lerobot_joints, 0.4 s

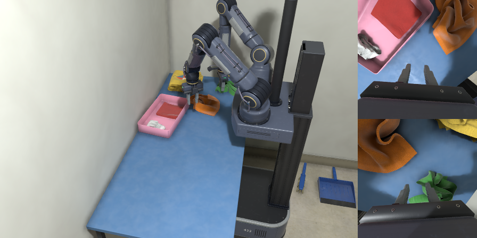R joints 14 44 -26 127 -45 -1 -11, 294 -350 54, 1 -2 -100, 41 -91 2, 42. L joints -24 52 6 104 -37 40 4, 408 -2 152, 0 0 -100, -83 -56 0, 35. Torso joints 592. Base. Camera 48 1450 1159, 23 -76 -60, -96 -27 -3
{"right_j1.pos": 13.8, "right_j2.pos": 44.4, "right_j3.pos": -26.4, "right_j4.pos": 127.2, "right_j5.pos": -45.0, "right_j6.pos": -0.9, "right_j7.pos": -10.9, "right_grip.pos": 39, "left_j1.pos": -23.8, "left_j2.pos": 51.9, "left_j3.pos": 6.1, "left_j4.pos": 104.1, "left_j5.pos": -36.6, "left_j6.pos": 39.9, "left_j7.pos": 3.8, "left_grip.pos": 32, "t1.pos": 591.8, "forward.pos": 0.0, "left.pos": 0.0, "turn_left.pos": 0.0}

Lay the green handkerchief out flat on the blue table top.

{"right_j1.pos": 13.8, "right_j2.pos": 45.8, "right_j3.pos": -26.7, "right_j4.pos": 126.6, "right_j5.pos": -44.7, "right_j6.pos": -1.7, "right_j7.pos": -10.8, "right_grip.pos": 39, "left_j1.pos": -23.8, "left_j2.pos": 52.0, "left_j3.pos": 6.1, "left_j4.pos": 104.1, "left_j5.pos": -36.6, "left_j6.pos": 39.9, "left_j7.pos": 3.7, "left_grip.pos": 32, "t1.pos": 591.7, "forward.pos": -0.1, "left.pos": 0.1, "turn_left.pos": 0.0}
